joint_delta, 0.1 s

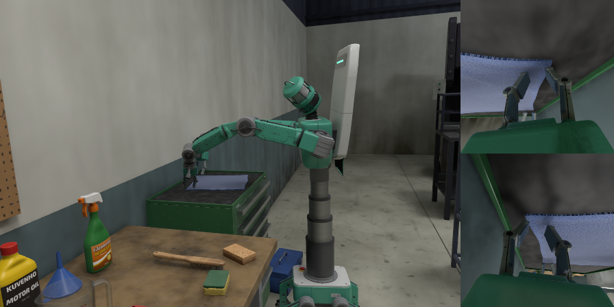R joints 98 13 59 42 -44 -63 -53, 725 -154 88, 12 36 -93, -95 32 1, 31. L joints 111 -7 1 48 26 -55 -76, 715 130 83, 13 -35 -93, 94 35 0, 30. Torso joints 362. Base. Camera 213 2010 594, 14 -97 -17, -99 -13 -5

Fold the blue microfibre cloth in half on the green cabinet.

R499502496507497508499500 L480500501488498508499500 B500500500
